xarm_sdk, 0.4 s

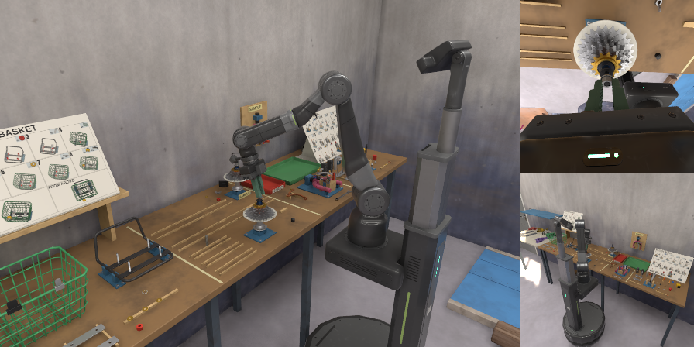R 399 240 185, -29 -5 -96, 16 -99 1, 14. Base. Camera -481 1251 812, 61 -70 -38, -76 -65 -1
arm.set_servo_cartesian([398.6, 240.4, 185.2, 179.6, 17.1, 9.0])
arm.set_gripper_position(111)
base.move(0.0, 0.0, 0.0)

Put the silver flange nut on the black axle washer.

arm.set_servo_cartesian([399.0, 240.2, 175.8, 179.6, 17.0, 9.0])
arm.set_gripper_position(53)
base.move(0.0, 0.1, 0.0)
